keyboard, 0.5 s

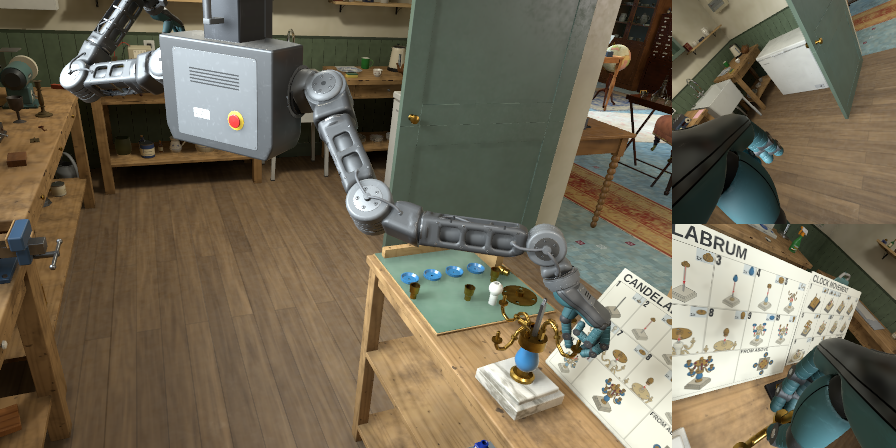R 521 639 771, -1 100 -5, 82 -2 -57, 12, tips 16 32 124, 23 58 125, 7 61 125, -10 43 56. L -542 290 1817, 0 100 0, -45 0 -90, 96, tips 15 12 123, 21 -106 124, 4 -106 125, -13 -107 122. Base. Camera 861, 3 46 89, 100 -6 0

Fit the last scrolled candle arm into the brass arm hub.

R> d1 f2 w1 k1 q1 x12 thumb -2 0 0
